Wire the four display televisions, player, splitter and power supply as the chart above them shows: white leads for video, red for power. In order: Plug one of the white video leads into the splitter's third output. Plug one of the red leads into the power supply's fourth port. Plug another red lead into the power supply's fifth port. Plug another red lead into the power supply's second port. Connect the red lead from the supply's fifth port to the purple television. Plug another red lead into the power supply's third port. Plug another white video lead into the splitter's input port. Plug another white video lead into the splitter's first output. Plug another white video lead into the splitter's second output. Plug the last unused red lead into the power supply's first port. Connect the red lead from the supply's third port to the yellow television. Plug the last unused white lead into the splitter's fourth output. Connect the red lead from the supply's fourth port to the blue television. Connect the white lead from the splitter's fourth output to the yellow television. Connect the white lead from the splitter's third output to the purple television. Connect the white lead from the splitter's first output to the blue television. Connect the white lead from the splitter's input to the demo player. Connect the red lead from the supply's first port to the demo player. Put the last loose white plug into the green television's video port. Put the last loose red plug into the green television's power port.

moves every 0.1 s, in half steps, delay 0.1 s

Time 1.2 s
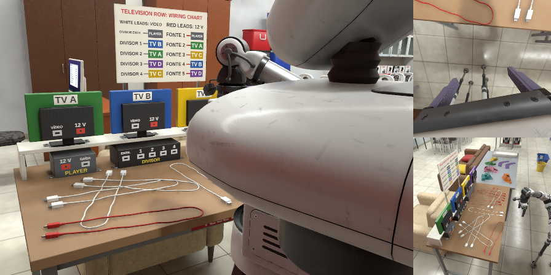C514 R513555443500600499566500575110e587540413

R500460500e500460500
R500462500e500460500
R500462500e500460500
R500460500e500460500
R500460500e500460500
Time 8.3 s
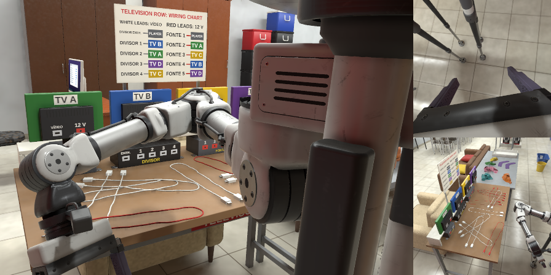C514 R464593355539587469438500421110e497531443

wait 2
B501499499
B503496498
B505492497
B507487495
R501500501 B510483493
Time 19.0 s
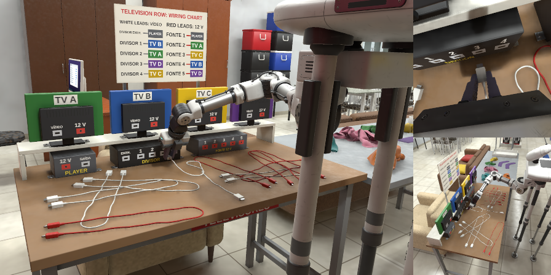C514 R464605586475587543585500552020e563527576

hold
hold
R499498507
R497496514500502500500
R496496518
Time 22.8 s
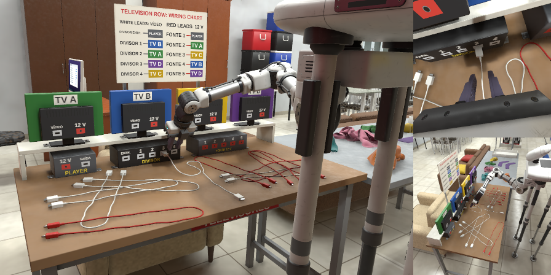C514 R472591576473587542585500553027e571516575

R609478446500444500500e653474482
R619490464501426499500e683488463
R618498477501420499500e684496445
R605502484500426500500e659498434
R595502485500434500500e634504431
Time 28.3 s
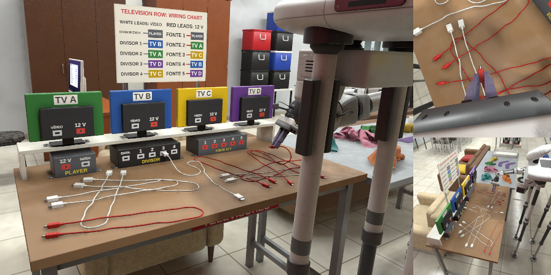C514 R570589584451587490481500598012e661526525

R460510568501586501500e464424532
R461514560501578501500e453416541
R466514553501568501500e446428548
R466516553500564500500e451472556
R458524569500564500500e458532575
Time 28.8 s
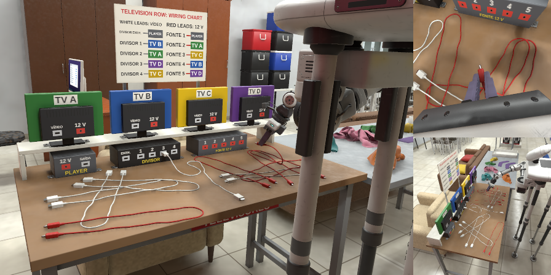C514 R560592601458587526553500585012e651508534

R450532583500560500500e455572589
R447538589500544500500e445568587
R448540584501526499500e434550579
R454538576501512499500e439540563
R461534566e447534549
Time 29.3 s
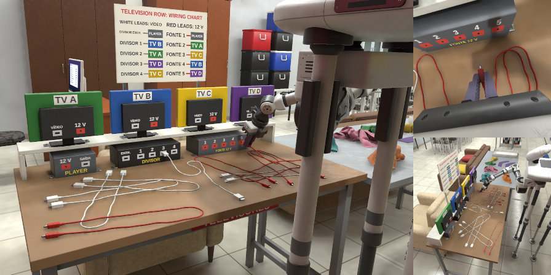C514 R547600622473587542585500553012e637520555

R473526546
R483516528501500499500
R493508513
hold
hold
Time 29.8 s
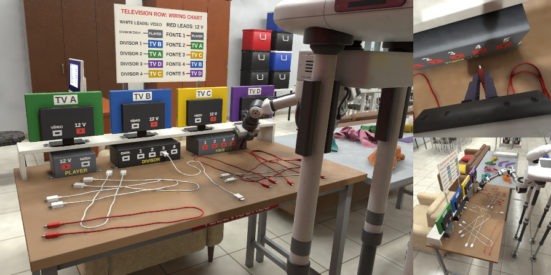C514 R541606633475587543586500551012e628526563

hold
R501494507
R500490514
R497490517
R496494516
R494498514
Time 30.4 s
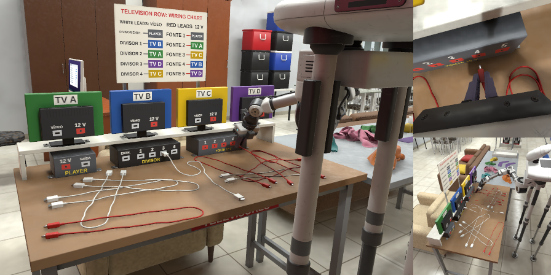C514 R541605636475587543586500551012e627526564

R493500513
R491500511
R494500511
R494500511
R493500513
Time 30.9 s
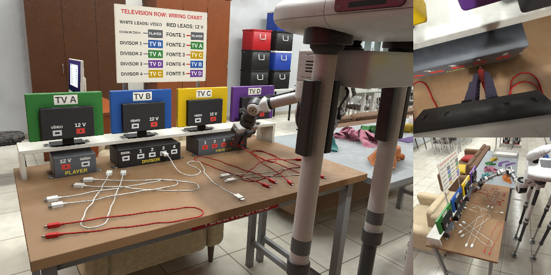C514 R539604639475587543586500551012e625527565

R493500513
R490502515
R487502518e487502507
R486502520501500501500e482500510
R487502518
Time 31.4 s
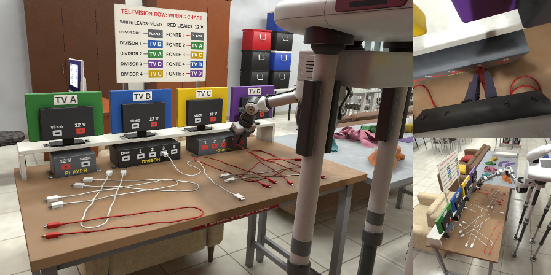C514 R538604641475587542586500551012e622528567

hold
R496502504
R499502499
R500502497
hold
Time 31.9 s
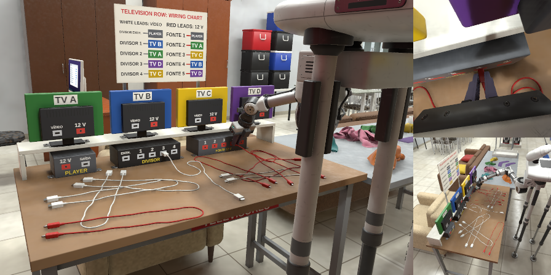C514 R537604642475587543586500551012e622527567

hold
R499502499499500501515
hold
hold
hold
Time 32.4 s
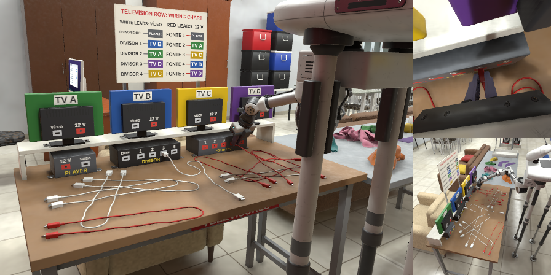C514 R537604642474587543586500551012e622528567

hold
hold
R506492492
R513478479
R524462462
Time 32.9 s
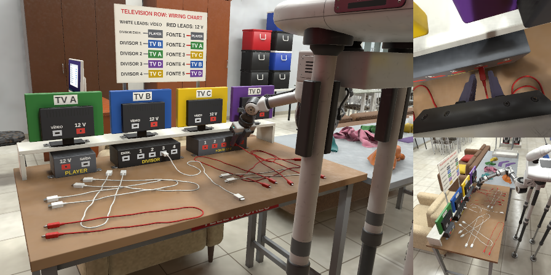C514 R538603640474587542586500551027e623527566

R534452444e548456461
R546448427500498500500e561448445
R556450411500494500500e573450429
R562456403500480500500e580460413
R566466402500458500500
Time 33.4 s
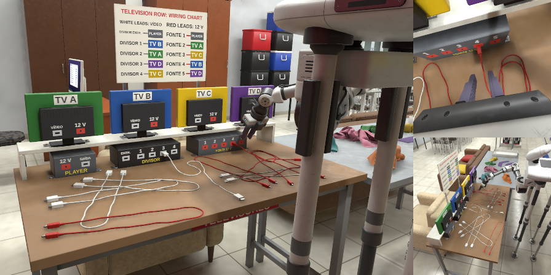C514 R549591622473587542584500554027e637516554

R563478413500440500500e586520402
R553490431500430500500e577576422
R547500442499424499500e556590443
R546504444499420499500
R546504444499418499500
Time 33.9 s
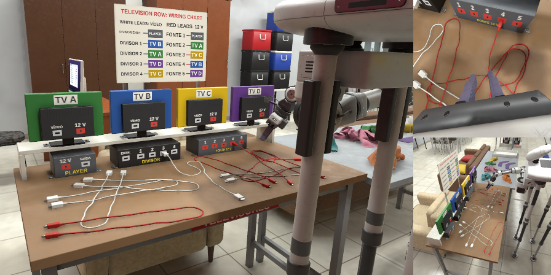C514 R564587601454587519540500592027e657525532

R546506444499416499500
R547508442499416499500e506542494
R547510442499416499500e503526500
R547510442500414500500e497518506
R547512442499414499500e496514510
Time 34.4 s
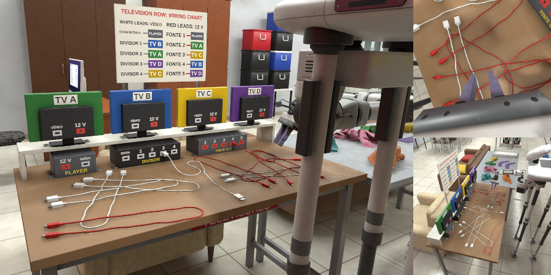C514 R577588586454587482465500594027e661538527

R547512442499416499500e494492514
R547514442499416499500e496488513
R549514444499414499500e496492513
R549516444499414499500e497490508
R547516445500416497500e497450503
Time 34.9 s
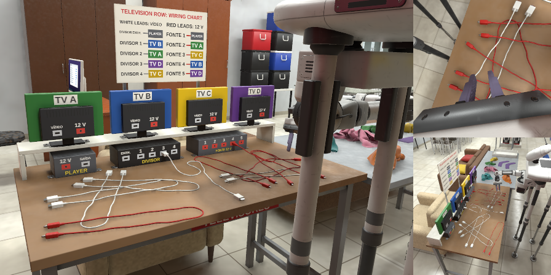C514 R590591571479587454409500542027e660538529

R549518447501418499500e497434497
R546516450499424499500e496436496
R537512458499434499500e499460496
R530510468500448500500e501484493
R520508478500466500500e503496492
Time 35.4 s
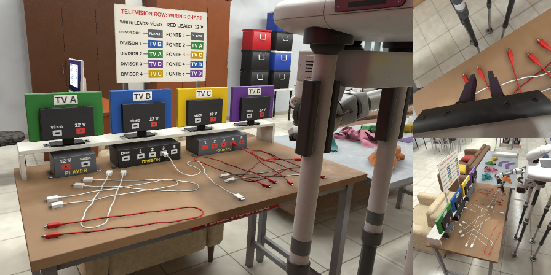C514 R601595558513587452403501475027e659526528

R511506486500480500500
R504502496
R501500499500498500500
hold
hold
R499516504500496500500
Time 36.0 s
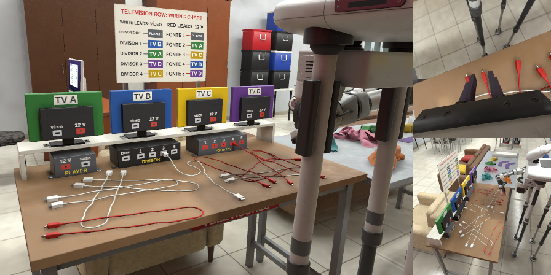C514 R603596555519587454407500462027e660525526

R497536506500490500500
R497548506500488500500
R499550504500488500500
R499544504500492500500e493520515
R500536503500496500500e494516511
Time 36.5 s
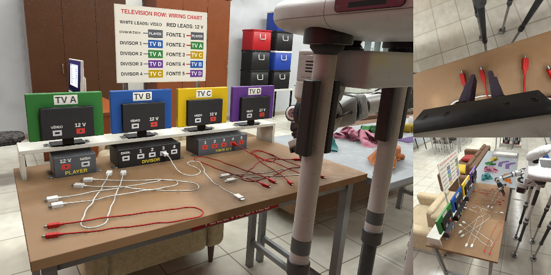C514 R603607556523587455411500454027e659531530

R500530500500498500500e497514506
R500524500500498500473
R500514500
hold
hold
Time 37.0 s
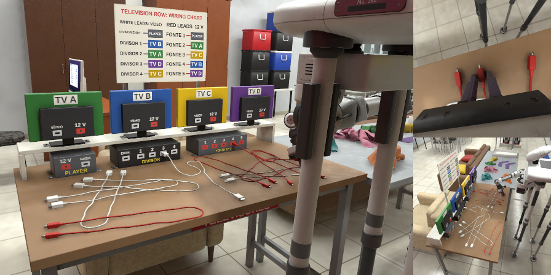C514 R603612557524586456412500453014e658534532

hold
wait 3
Re503512497
Re506530492
Re509544489
R500504500e509548486
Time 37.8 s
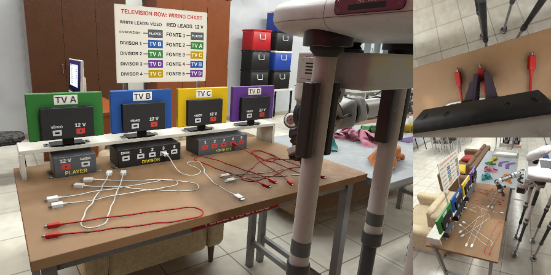C514 R603612557524586455412500453012e658536531

R500488500503502500500e506508492
R500464500503504500500e500456497
R494438511501518501500e496426501
R484424524500536503500e493436501
R474436539499558501500e494470506
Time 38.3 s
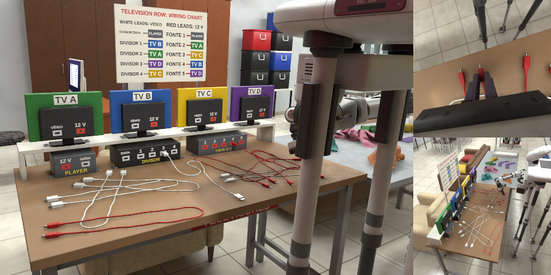C514 R602605558521587455409501458012e659533530

R467458552499576501500e494492508
R464472558500584500500e496498507
R463478556500586500500e499500501
R463478556500586500500e503498494
R463482559501586501500e506512492
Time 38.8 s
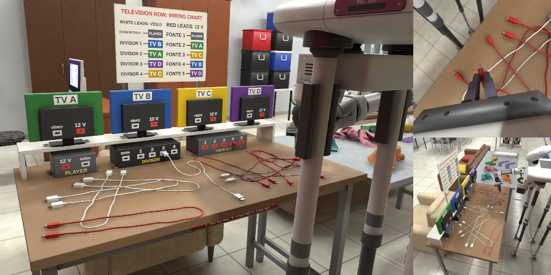C514 R594593571489587452403501524012e658529531

R464484560501586501500e509512486
R463488559500586503500e509500483
R463490559501586501500e509488480
R464494560501586501500e507484482
R464498560501586501500e503476486
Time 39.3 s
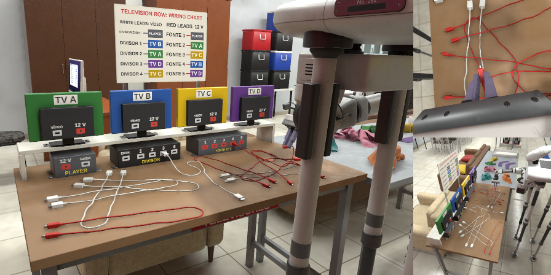C514 R583589587458587475450501586012e659529528

R464502560501586501500e499464490
R463508559501586501500e490454501
R463512559501584501500e479438513
R464512555501578501500e463424525
R468512548501572501500e453422532
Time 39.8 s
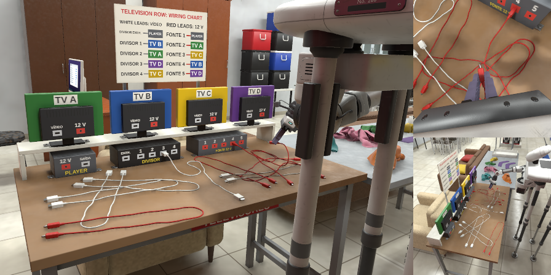C514 R574591603452587513527501596012e657518528

R468516551500568500500e453452546
R460524562500566500500e450488566
R451530576500560500500e453528580
R448536582500544500500e458566583
R451538582501526499500
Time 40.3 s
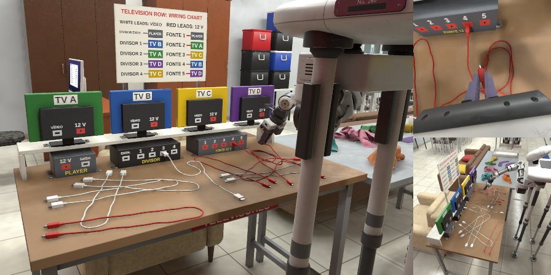C514 R564596619469587538579501562012e645511543

R454538576501512499500
R458534566501504499500
R471526548
R483518531
hold
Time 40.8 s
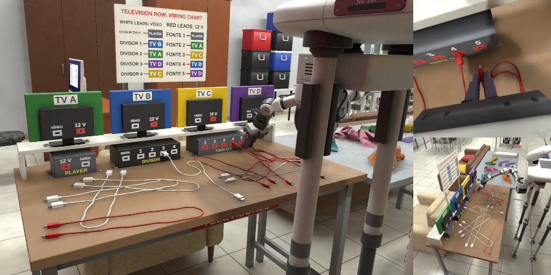C514 R552605638474587542586501551012e633524559

R497502503
hold
hold
R498496513e493496504
R498492524500502500500e484494510
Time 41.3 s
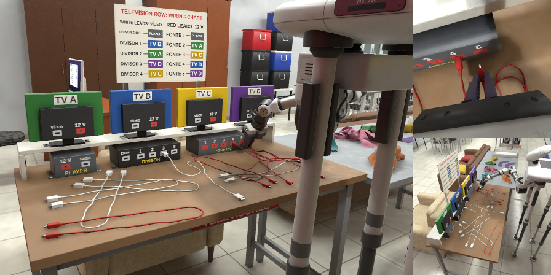C514 R551606640474587542586500552012e632526560

R496492524e484496510
R496494518e490502507
R496496513
R496498510
R493500510
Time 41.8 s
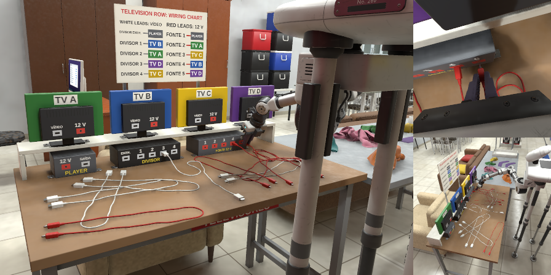C514 R550604645475587542586500551012e628526562

R493500513
R493500513
R490500515
R489500520
R487502521
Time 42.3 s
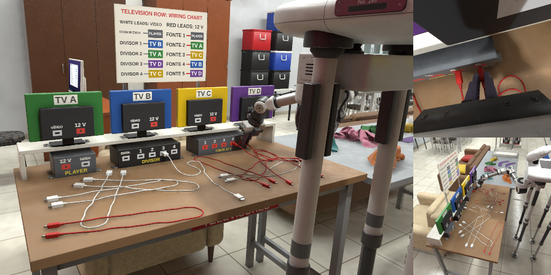C514 R549604647475588541586501551012e626527564

R489502520
hold
R497500506
R500500500
R501500499
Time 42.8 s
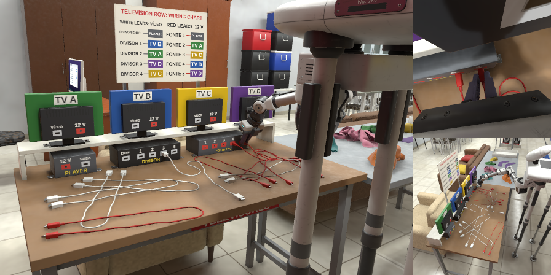C514 R548604648475587542586500551012e625527565

hold
hold
R499500499500500500515
hold
hold
R501500499
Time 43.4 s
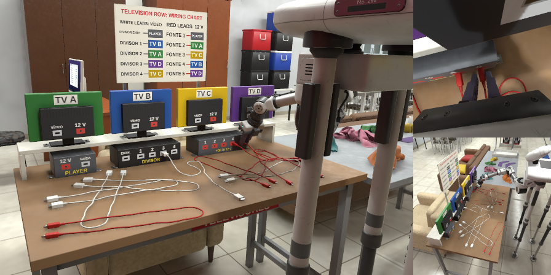C514 R548604648475587542586500551026e626527564

hold
hold
R504492493
R513478479e516472485
R526462461
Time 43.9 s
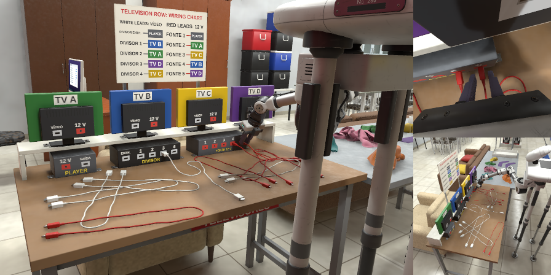C514 R549603647475587542586500551027e627527564

R539450440
R547446420500496500500
R553448406500492500500e571450419
R549456396500474500500e573462409
R539466391500450500500e576494406
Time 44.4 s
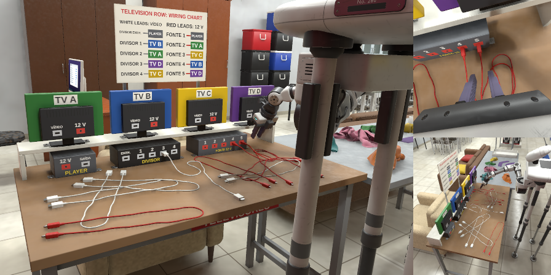C514 R561590627473587542584500555027e641515549

R525480400500430500500
R509494415500420500500
R499502425500414500500
R496504428499412499500e520572492
R496504428499412499500e507558504
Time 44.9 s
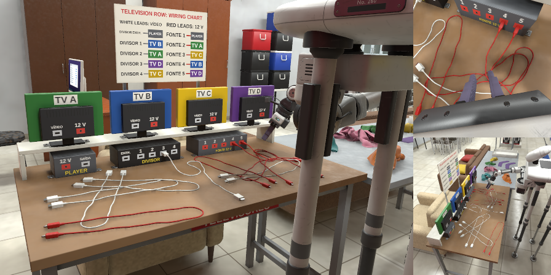C514 R565587603453587516531499595027e657524532

R498506429500412500500e497548514
R496508428500412500500e493536518
R496510428499414499500e484532530
R496510428499414499500e481524532
R498512429499412499500e477514537
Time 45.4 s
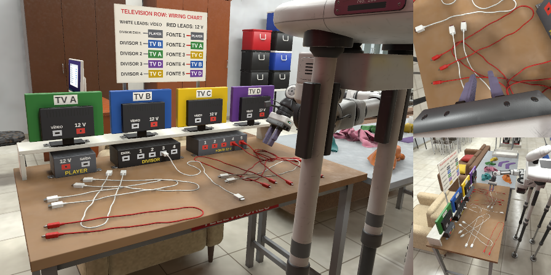C514 R564588584456587477453500588027e656536535

R498514429499412499500e476516538
R498512429499414499500e473512541
R499514428499414499500e473508538
R499516428500414500500e470506538
R499516431500414500500e464506541
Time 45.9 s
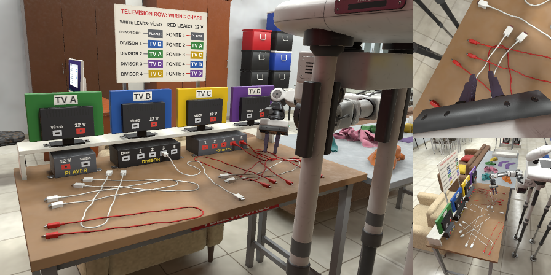C514 R564592564486587452404500527027e650539544

R499516434500416500500e463500542
R499514439500424500500e461470538
R499512448501434499500e461464535
R499510459501450499500e470482527
R499508473500466500500e480484517
